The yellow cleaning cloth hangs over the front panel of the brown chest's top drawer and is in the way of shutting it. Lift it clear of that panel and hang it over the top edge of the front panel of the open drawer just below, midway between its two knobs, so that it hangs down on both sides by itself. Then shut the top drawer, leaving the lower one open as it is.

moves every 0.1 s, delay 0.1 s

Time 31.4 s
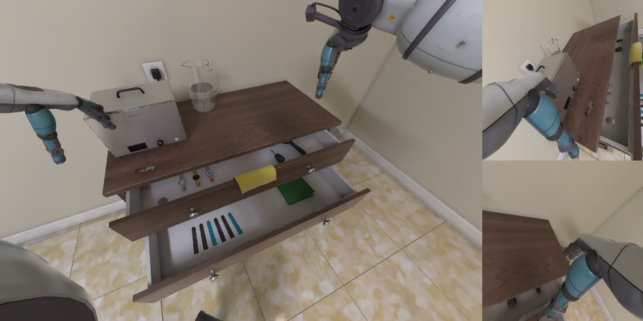C549 R564560386501600500538500592119t521486652i530630654m506630655e627523272 L394574334500600500463500407119t521513652i530370654m506370654e335589234

hold
Ri499500500m500498500
Ri497500500m500476498
Ri494500500m501446482
Ri493500499m502435454
Rm502454449
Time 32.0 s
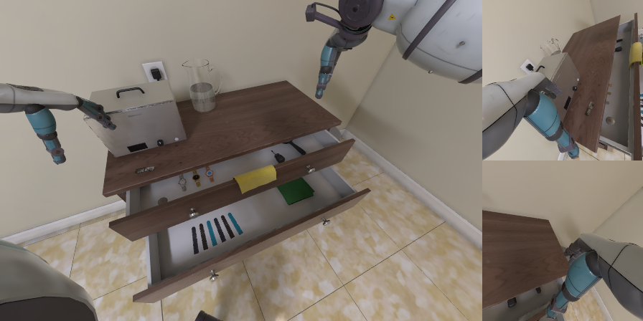C549 R564560386501600500538500592101t521486652i525629653m506586643e627523272 L394574334500600500463500407119t521513652i530370654m506370654e335589234

Rm502481465
hold
Rm500499493
Ri499499500m500500495
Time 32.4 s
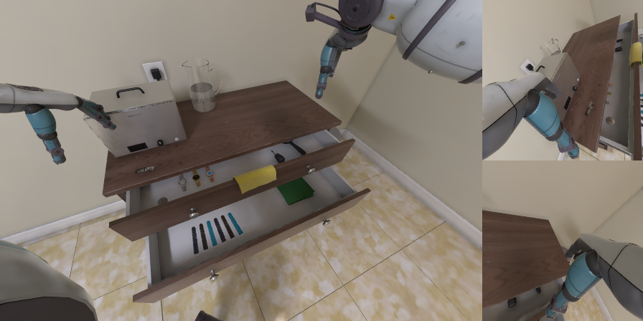C549 R564560386501600500538500592083t521486652i522626654m508554598e627523272 L394574334500600500463500407119t521513652i530370654m506370654e335589234

R499503498499503504500t500503501i500496501
R498509494497507511500t500507501i500494500
R498515490493513521500t500510501i500493499
R497520485490519529500t500510501i500493499
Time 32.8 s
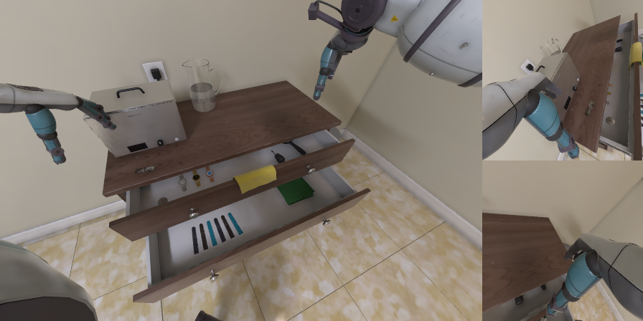C549 R563562385490599497544507590074t522492653i522618656m508554593e628525272 L394574334500600500463500407119t521513652i530370654m506370654e336589234

R496521482488523533500t500510500i500498499
R494521481486524534500t500504500i500497500
R493520481484524534500t500503500
R493521480483524533500t499500500
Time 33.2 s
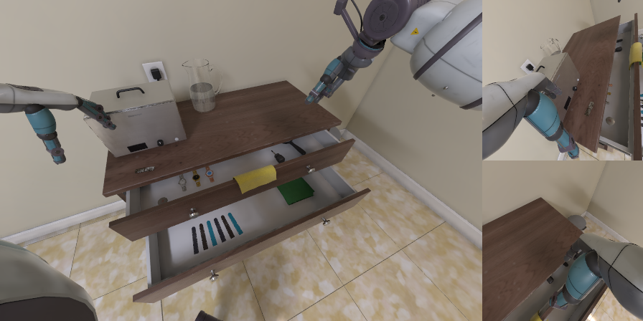C549 R558570377445583492558545568061t522502653i522612655m508554593e632538267 L394574334500600500463500407119t521513652i530370654m506370654e335589234

R493521480482523533500t500507500i500493500m500500498
R491521479481522533500t500501500i499500500m500500499
R490522478480522533500i500501500
R489523477479521532500t500499500i500503500m500500501e510539470
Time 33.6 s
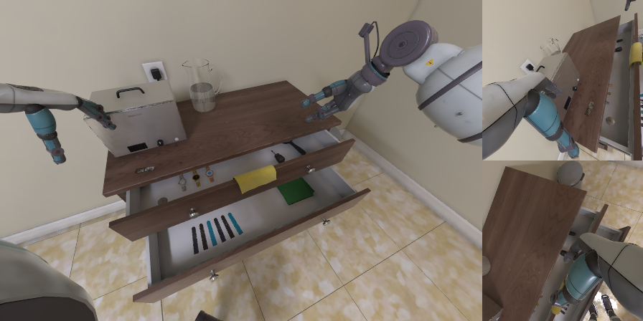C549 R553577369412548499545583533056t521505654i521609655m508554592e636554258 L394574334500600500463500407119t521513652i530370654m506370654e335589234

R489524476478521532500t500501500e509539467
R488524476477520532500e507540465
R488524476476519532500e505540463
R487524475476518532500
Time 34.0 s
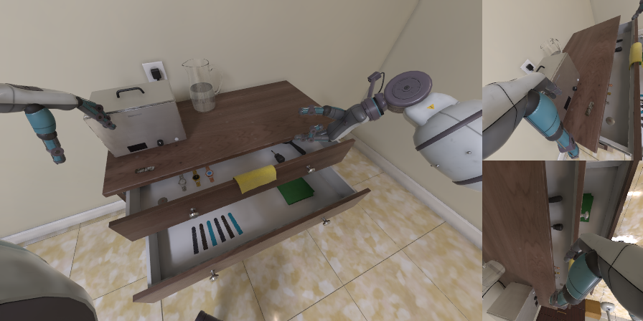C549 R547585360402508520507600495057t521505654i521610655m508554593e640569245 L394574334500600500463500407119t521513652i530370654m506370654e335589234

R487522475475518532500
R486522474474517531500
R486521475473516531500
R485521476473515531500
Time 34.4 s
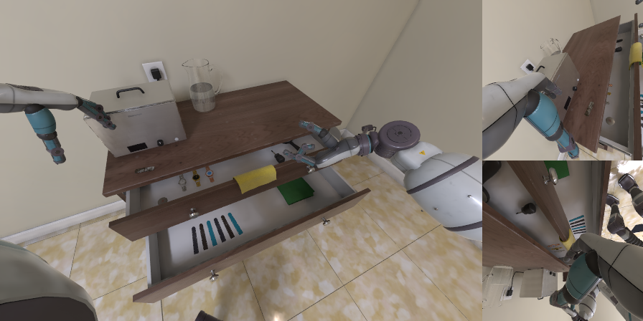C549 R542593351414479547460585465057t521505654i521610655m508554593e641585229 L394574334500600500463500407119t521513652i530370654m506370654e335589234

R485520477472514531500
R486519477472514531500e492529462
R486518478471513531500e489528463
R485517480471511531500
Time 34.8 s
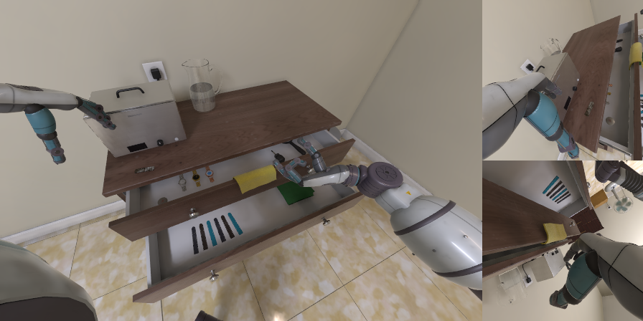C549 R537600343439471574423541451057t521505654i521610655m508554593e638598214 L394574334500600500463500407119t521513652i530370654m506370654e335589234

R485516482472510531500
R485517482472510531500
R486516483472509532500
R486516485472508533500
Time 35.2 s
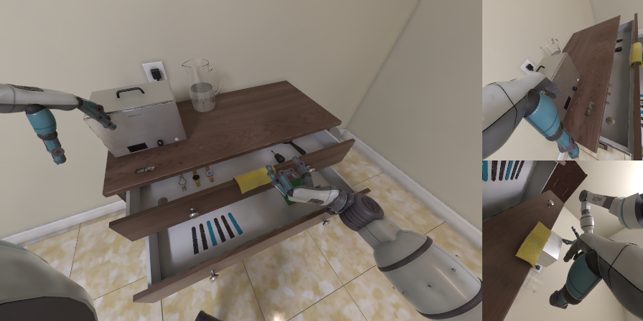C549 R532608337461485591410483459057t521505654i521610655m508554593e632610199 L394574334500600500463500407119t521513652i530370654m506370654e335589234

R486516486472507533500
R486516487472506533500
R486516487473506534500
R486516487474506534500
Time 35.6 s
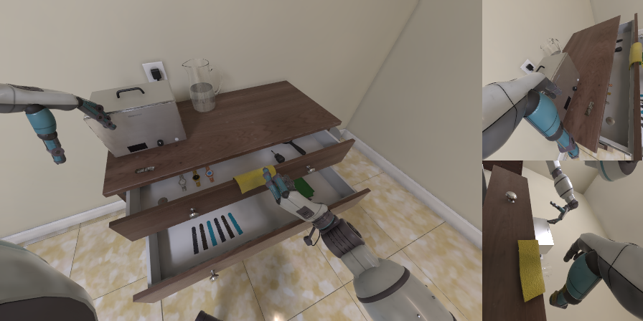C549 R527615331471508595428432484057t521505654i521610655m508554593e619623186 L394574334500600500463500407119t521513652i530370654m506370654e335589234

R486517487474505534500
R487517487475505535500
R488516488478504531500
R490513490483503524500
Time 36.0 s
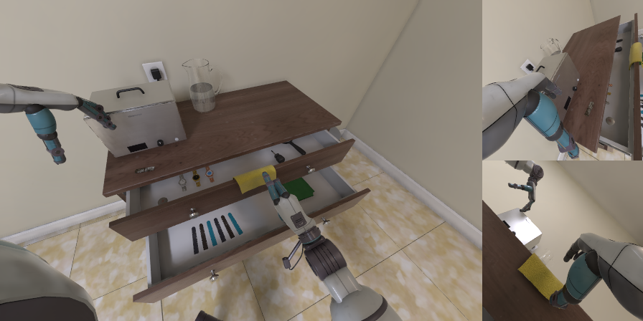C549 R522623326468529590469407519057t521505654i521610655m508554593e600635172 L394574334500600500463500407119t521513652i530370654m506370654e335589234

R494508494490502515500
hold
R500501500499501501500
hold
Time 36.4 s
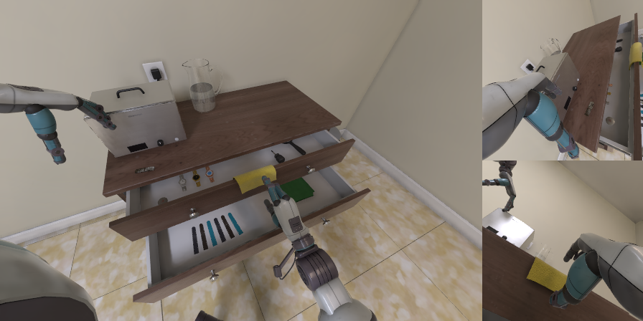C549 R520626324463534587487406531057t521505654i521610655m508554593e588640164 L394574334500600500463500407119t521513652i530370654m506370654e336589234

Rt500499500i500501500
R496501507t500500499
R491503518
R488505526
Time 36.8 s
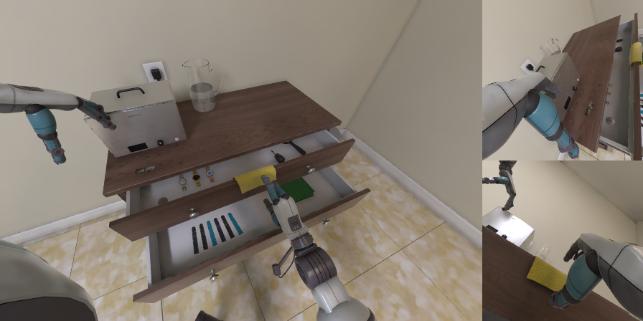C549 R519626326464534587487406531058t521505653i521611655m508554593e587641165 L394574334500600500463500407119t521513652i530370654m506370654e335589234

R487506527
R489504523t500500501
R493502516
R495501511
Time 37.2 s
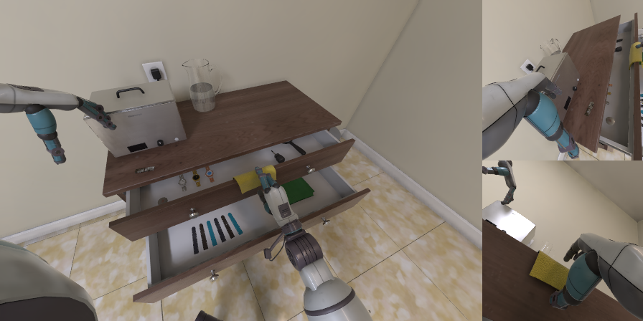C549 R514628335464534587487406531058t521505653i521611655m508554593e583644176 L394574334500600500463500407119t521513652i530370654m506370654e335589234

R496501510
R497499508t500503500i500497500
R499497503i500496500
R500495499t500503500i500496500
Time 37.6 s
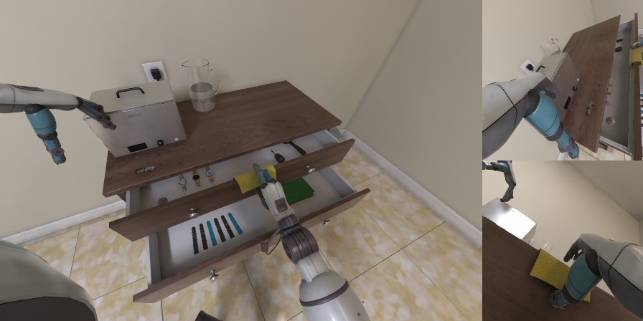C549 R512628340464534587487406531055t522506654i521610655m508554593e581646180 L394574334500600500463500407119t521513652i530370654m506370654e335589234

R501494498t500503500i500496500
R500494499t500503500i500496500
R500495499t500503500i500496500
R500496499t500503500i500495500
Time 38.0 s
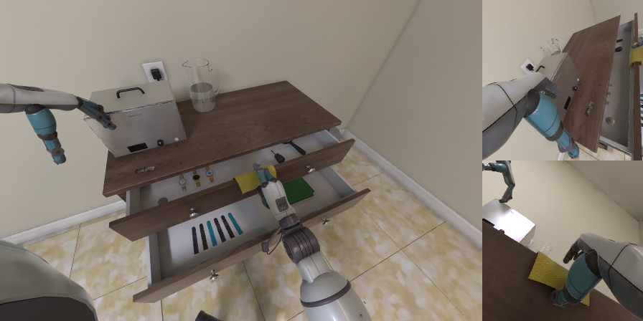C549 R512625339464534587487406531049t522510654i521604655m508554593e581645180 L394574334500600500463500407119t521513652i530370654m506370654e335589234

R501496499t500504500i500495500
R501495499i500495500
R500495499t500504500i500495500
R500495499t500504500i500495500
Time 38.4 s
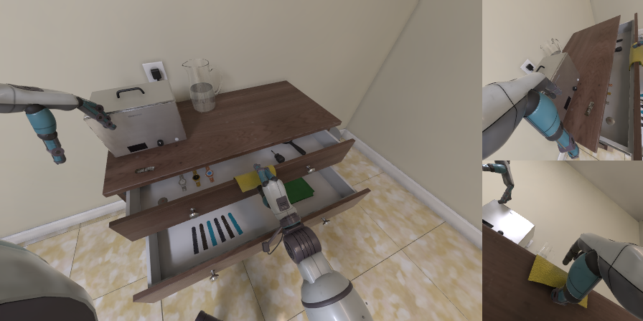C549 R513624339464534587487406532043t522513654i521598655m508554593e581645180 L394574334500600500463500407119t521513652i530370654m506370654e335589234

R500495499t500504500i500495500
R501495499t499504500i500495500
R501496499t500504500i501494500
R501497499t500504500i501495500
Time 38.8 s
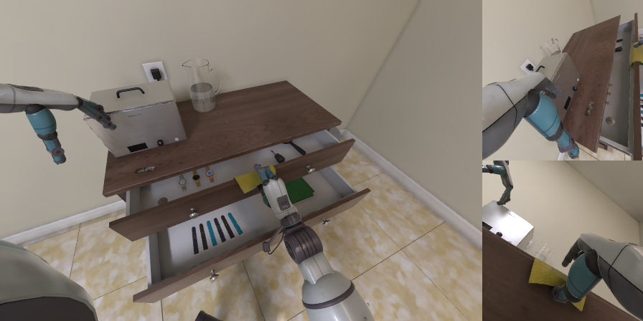C549 R513622338464534587487406531035t521518654i522592655m508554593e581645180 L394574334500600500463500407119t521513652i530370654m506370654e335589234

R500498499t500505500i500495500
R500499499t500505500i500495500
R500499499t500505500i500495500
R501499499t500505500i501494500
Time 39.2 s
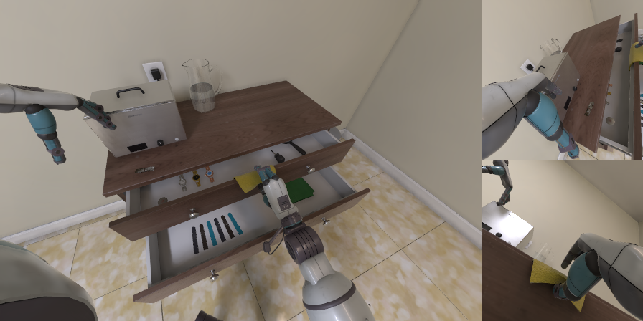C549 R513621338464534587487406532026t521524654i522586655m508554593e582645179 L394574334500600500463500407119t521513652i530370654m506370654e335589234

R501499499t500505500i501495500
R501499498t500506500i501495500
Rt500506500i500495500
R500499499t500506500i500495500
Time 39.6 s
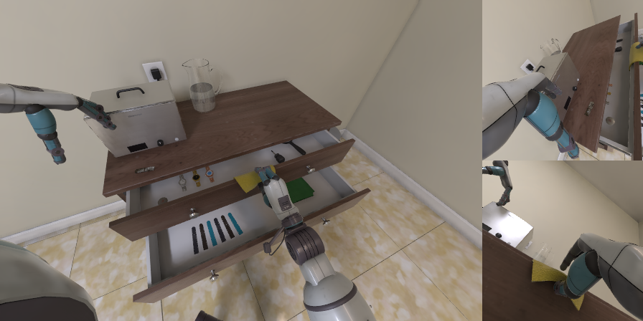C549 R513620337464534587487406531016t522530654i524579655m508554593e582645179 L394574334500600500463500407119t521513652i530370654m506370654e335589234

R500498499t500506500i500495500
Rt500506500i501495500
R501500499t500506500i501495500
R501501498t500506500i501495500
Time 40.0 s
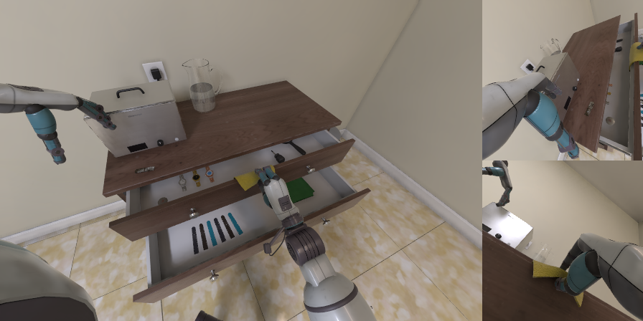C549 R513620337464534587487406531007t522537654i524574655m508554593e582645179 L394574334500600500463500407119t521513652i530370654m506370654e335589234

R501501498t500506500i501495500
R501501498t499506500i500494500
Rt499506499i500494499
R501501499t500507499i501493498
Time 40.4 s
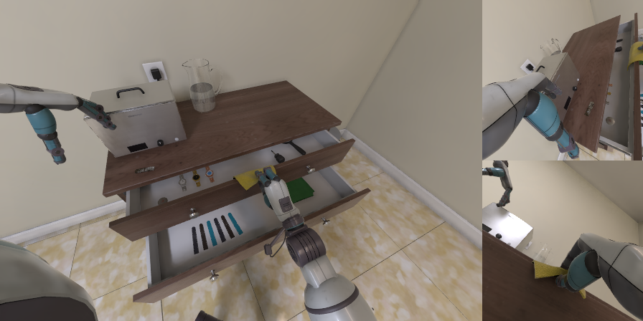C549 R514620336464534587487406531000t521543654i524568656m508554593e582645178 L394574334500600500463500407119t521513652i530370654m506370654e335589234

R500501499t500504499i500497499
R500501499t501509497i502491497m500500498
Rt501514496i502486496m500499496
R500498500t502517494i503482494
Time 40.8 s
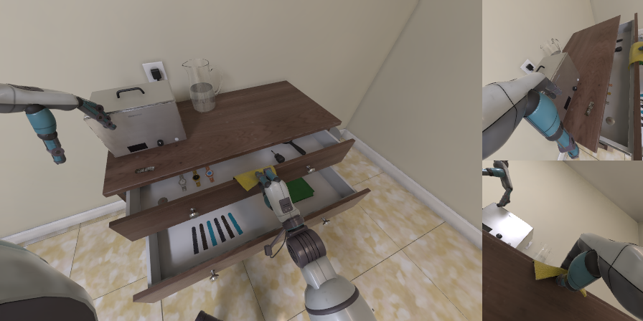C549 R514621336464534587487406531000t521544654i525568656m508554592e582645177 L394574334500600500463500407119t521513652i530370654m506370654e335589234

R500495501i503483494m500500496
R500487502497499499500t502518494i503483494m500500496
R499478502493499497500m500500496
R499469502489500495500m500500496
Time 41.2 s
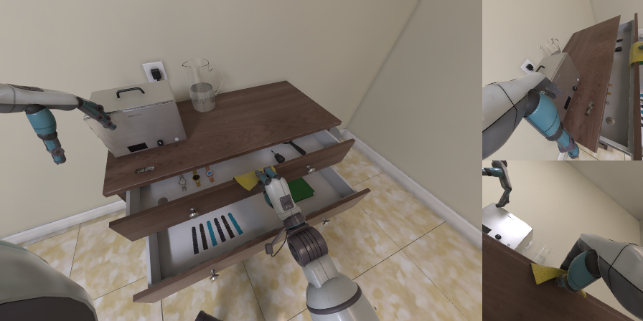C549 R514617336463537586485407534000t521544654i525566655m508554586e583645178 L394574334500600500463500407119t521513652i530370654m506370654e336589234

R499463501486500494500m500500496
R499458500484500494500m500500496e502501534
R501455500483500493500m500500497
R501454499482500492500m500501497
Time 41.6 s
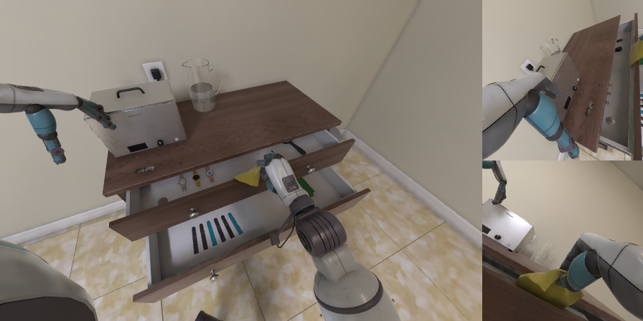C549 R513602336467556576478417552000t521543654i525566655m509554581e585644188 L394574334500600500463500407119t521513652i530370654m506370654e335588234

R501454499482500492500
R500465499486501494500m500502499
R500483499
R500497499497500499500
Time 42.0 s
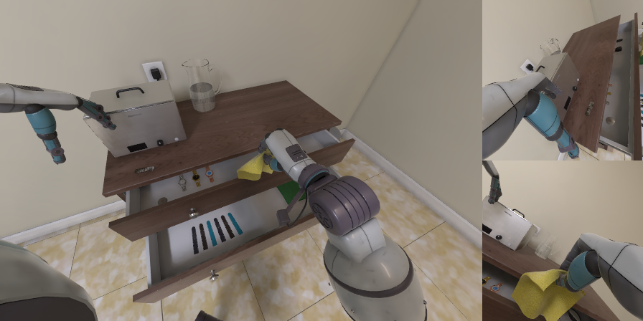C550 R514587335474574563471432568000t521543654i525565655m509556579e588641213 L394574334500600500463500407119t521513652i530370654m506370654e335588234

hold
hold
R500500501
hold
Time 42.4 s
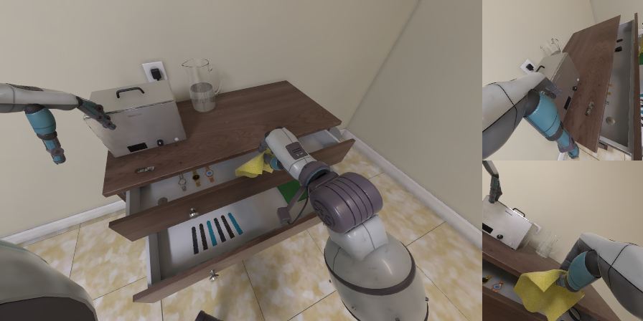C549 R514587335474574561471433569000t521543654i525565655m508556579e588640215 L394574334500600500463500407119t521513652i530370654m506370654e335589234

hold
hold
hold
hold
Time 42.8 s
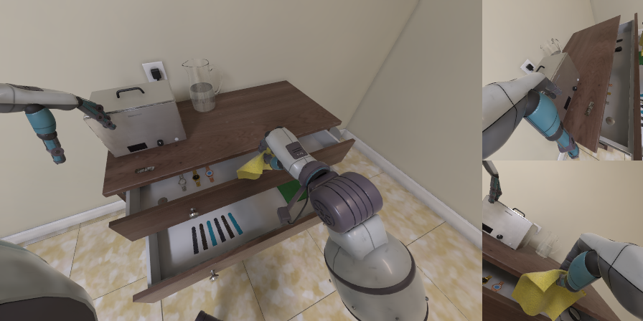C549 R514587335474574561471433569000t521543654i525565655m508556579e588640215 L394574334500600500463500407119t521513652i530370654m506370654e335589234

hold
hold
hold
hold
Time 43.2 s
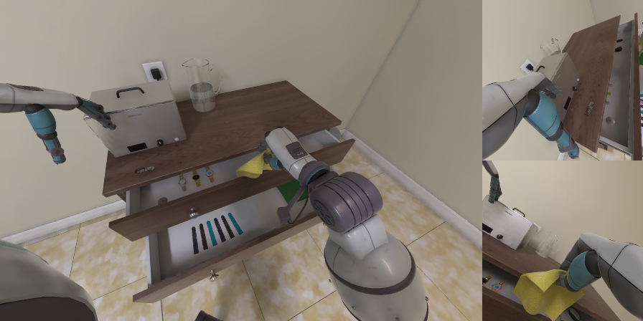C549 R514587335474574562471433569000t521543654i525565655m508556579e588640215 L394574334500600500463500407119t521513652i530370654m506370654e335589234

hold
hold
hold
hold
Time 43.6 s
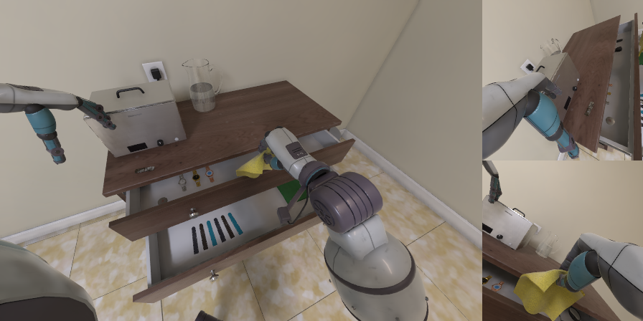C549 R514587335474574562471433569000t521543654i525565655m508556579e588640215 L394574334500600500463500407119t521513652i530370654m506370654e335589234

hold
hold
hold
hold
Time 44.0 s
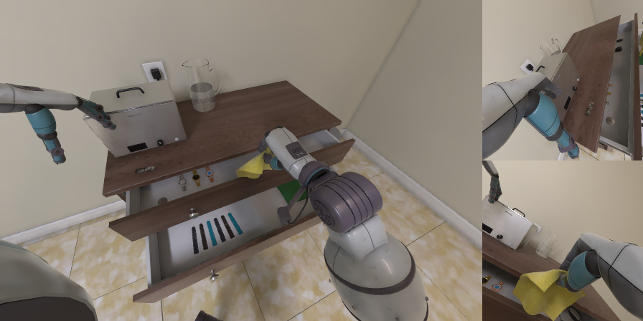C549 R514587335474574562471433569000t521543654i525565655m508556579e588640215 L394574334500600500463500407119t521513652i530370654m506370654e335589234

hold
hold
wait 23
R504500493495495497500
R509501485489491494500
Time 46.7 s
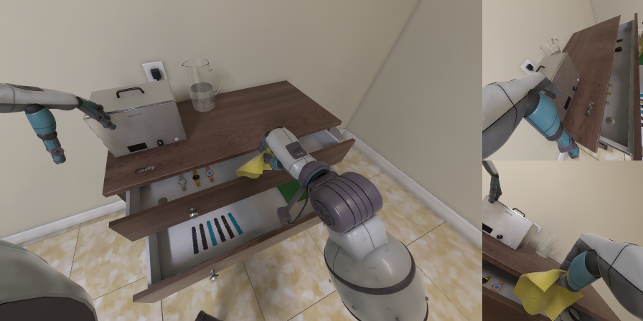C549 R514587335474575561471434569000t521543654i525565655m508556579e588640215 L394574334500600500463500407119t521513652i530370654m506370654e335589234

R513501481487489492500
R512502481486489493500
R511506483486490493500
R510514484487492493500
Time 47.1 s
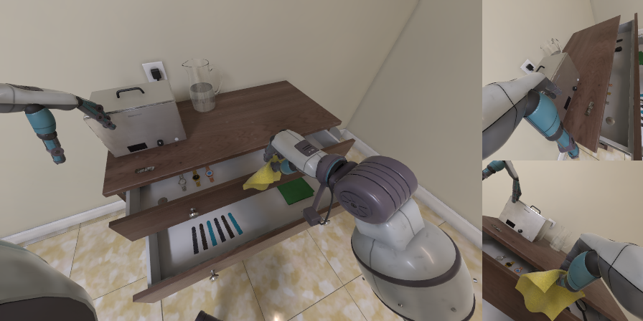C549 R518588327474587543454450573000t521543654i525565655m508556579e604630221 L394574334500600500463500407119t521513652i530370654m506370654e335589234

R508530486490497495500
R505544488493503497500
R502553489494506497500
R501554490495507497500
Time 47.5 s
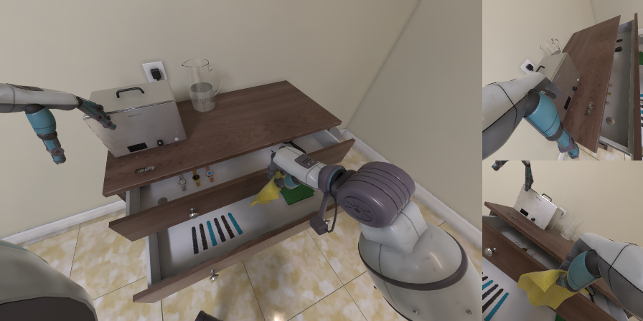C549 R521603321480593531450463578000t521543654i525565655m508556579e610627216 L394574334500600500463500407119t521513652i530370654m506370654e335589234

R502553491496507497500
R502552491497507498500
R502549491498505499500
R502545491500504499500
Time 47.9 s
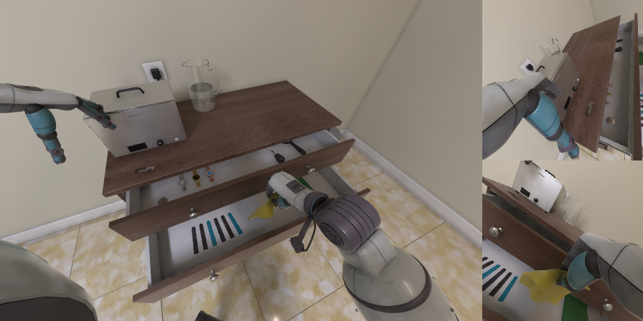C549 R522625317485595528457469585000t521543654i525565655m508556579e605633201 L394574334500600500463500407119t521513652i530370654m506370654e335589234

R503542490501504500500
R503541489502504500500
R505536486504503501500
R507529482506502502500
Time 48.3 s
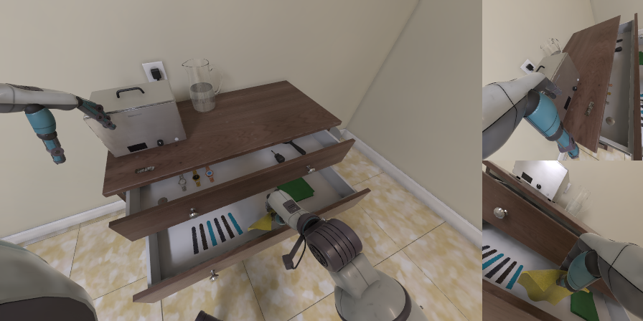C549 R524642313487594530462467586000t521543654i525565655m508556579e602636185 L394574334500600500463500407119t521513652i530370654m506370654e335589234

R509520478508501503500
R509514477510500504500
R509510477512500505500
R509509478513500506500
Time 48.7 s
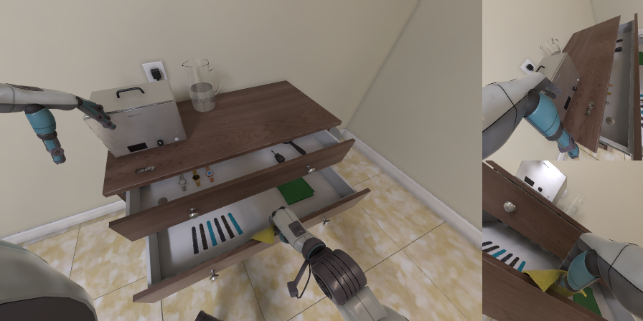C549 R527650305482589541465455582000t521543654i525566655m508556579e603632165 L394574334500600500463500407119t521513652i530370654m506370654e335589234

R509508479514500506500
R509508480515500506500
R508508481516500506500
R507509482516500507500
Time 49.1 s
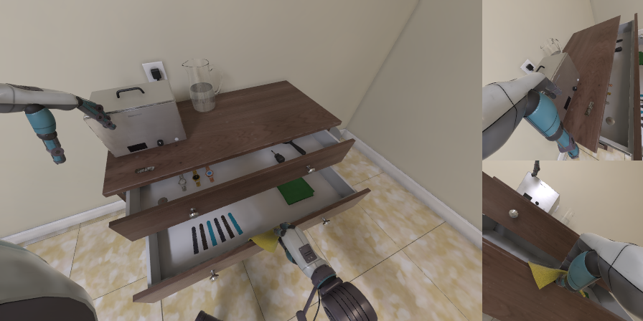C549 R531653297475578558469437571000t521544654i525566655m508556579e604625146 L394574334500600500463500407119t521513652i530370654m506370654e335589234

R506510486517500507500
R504511490517500507500
R503511493518500508500
R503510494517500508500
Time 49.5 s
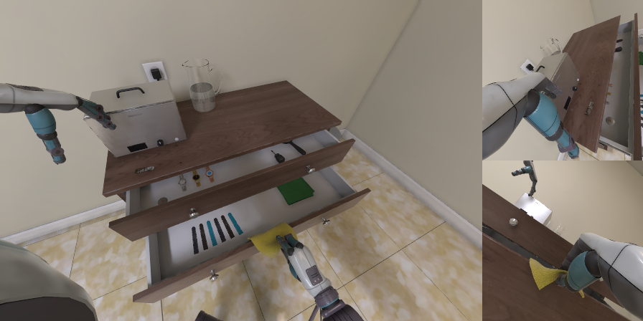C549 R533656292468559574477419554000t521544654i525566656m508556579e601621136 L394574334500600500463500407119t521513652i530370654m506370654e335589234

R502507496511500505500
hold
R500500501
hold
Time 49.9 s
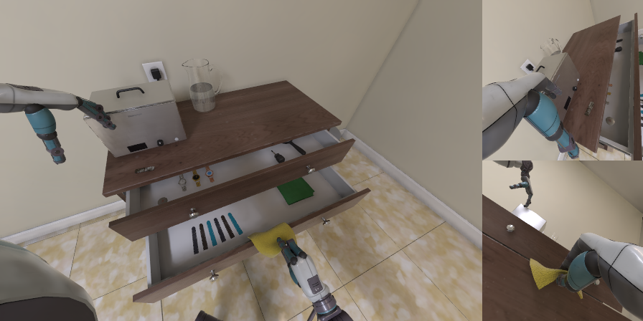C549 R533657290465547581482412543000t521545653i525567656m508556579e598622135 L394574334500600500463500407119t521513652i530370654m506370654e335589234

hold
hold
R500500500502500501500t502511497i502490497m500499501
R500501500503500501500t501489501i499514502m500499506
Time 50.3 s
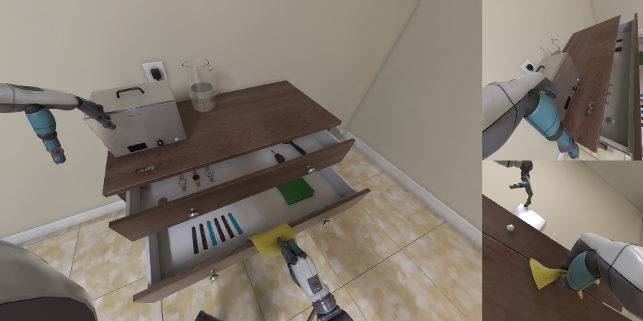C549 R533657290465547581482412543000t521545653i525567656m508556579e598622135 L394574334500600500463500407119t521513652i530370654m506370654e335589234

R501504499t501466501i497534501m500498510
R501508498501500500500t500460500i496539500m500500507
R502511497i498528498m500500504
R502513495i499516497m500500505
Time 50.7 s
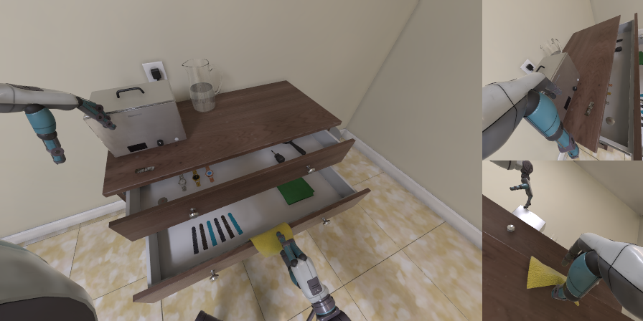C549 R533659290465544583482410540039t522516655i522597657m509554588e597623135 L394574334500600500463500407119t521513652i530370654m506370654e335589234

R504513492
R505511488
R507504483i500501500
R508495480t501502500i500497500
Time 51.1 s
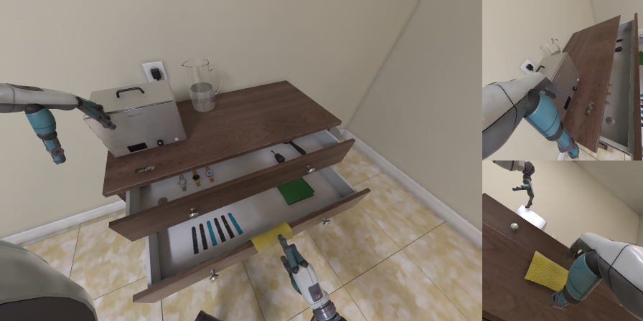C549 R535664286465544583482410540059t521504653i521612654m508554593e597622134 L394574334500600500463500407119t521513652i530370654m506370654e335589234

R508479480498500500500t501505500i500494500
R506465485497500499500t500504500
R502454495t500504500i500494500
R498453503t500504500i500494500
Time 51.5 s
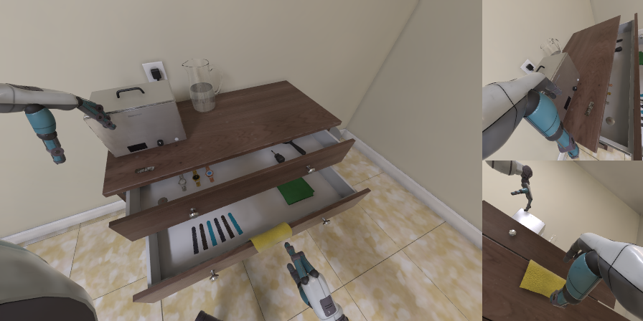C549 R538654279465547581482412543053t522508653i521607654m508554593e601614126 L394574334500600500463500407119t521513652i530370654m506370654e335589234

R497469505500500500500t500504500i500494500
R499488502t500504500i500495500 L500500500
Rt500504500i500495500
Rt500504500i500495500
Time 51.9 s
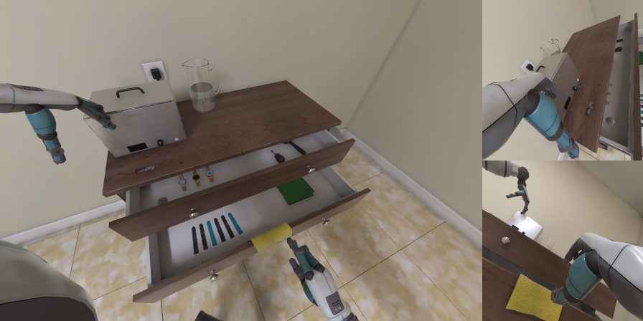C549 R538643280465547581481412544044t522512653i522599654m508554593e603611124 L394574334500600500463500407119t521513652i530370654m506370654e335589234

Rt500504500i500495500
Rt500504500i500495500
R496498509t500504500i500496500
R488492528499500499500t500504500i501496500
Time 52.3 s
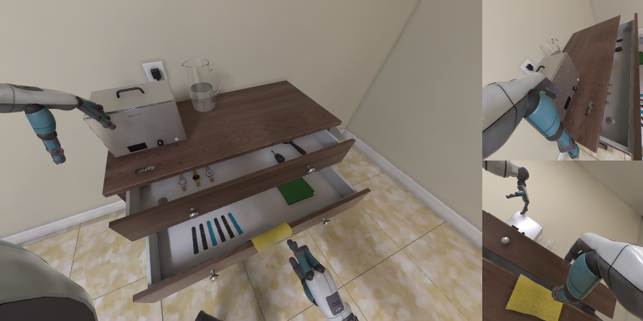C549 R538644280465547581482412543036t522517653i522593654m509554593e603611124 L394574334500600500463500407119t521513652i530370654m506370654e335589234

R482489545498500499500t500504500i501496500
R479489551497500499500t500504500i500496500
R479493551t500505500i500496500
R479497550t500505500i500496500
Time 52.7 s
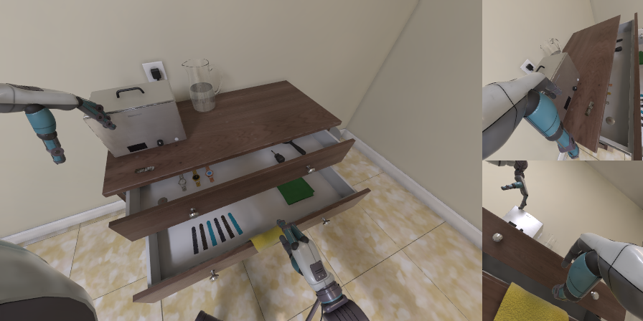C549 R530640298466549580480413545029t521522653i522589655m509554593e599622136 L394574334500600500463500407119t521513652i530370654m506370654e335588234

R479501551t500505500i500496500
R479502551t500505500i500496500
R480502549499501500500t500505500i501496500
R482502543t500505500i501496500
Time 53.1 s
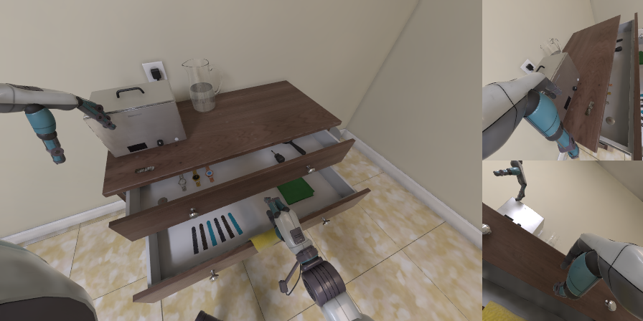C549 R521640319466550580480413545021t522528653i523584655m509554593e593636157 L394574334500600500463500407119t521513652i530370654m506370654e335588234

R484502535t500505500i501496500
R489501527500500500500t500505500i500496500
R491501522t500505500i500496500
R491501522t500505500i500496500
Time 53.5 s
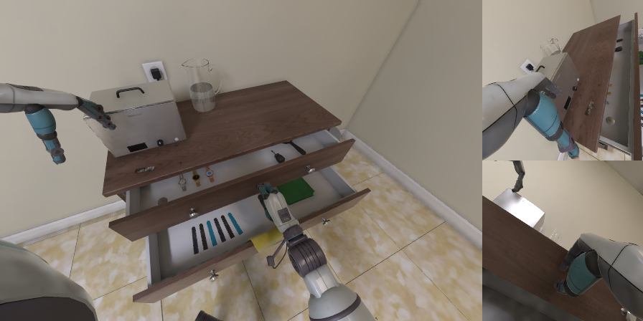C549 R515640333466550580480413546012t522534653i524579655m509554593e586643172 L394574334500600500463500407119t521513652i530370654m506370654e335588234

R489501526t500505500i500498501
R486503534t499505500i499504503
R483505541t499505500i498507504
R482505543t499506500i498508505
